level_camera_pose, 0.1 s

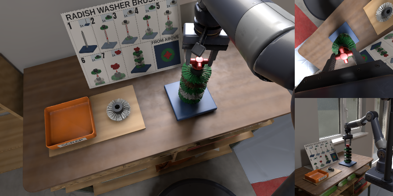R 122 478 369, 0 100 0, -99 0 11, 53. Base. Camera 718, -6 88 46, 100 6 0
R530619342500600500401500511053 B500500500

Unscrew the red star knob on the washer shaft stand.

R531619342500600500401500511063
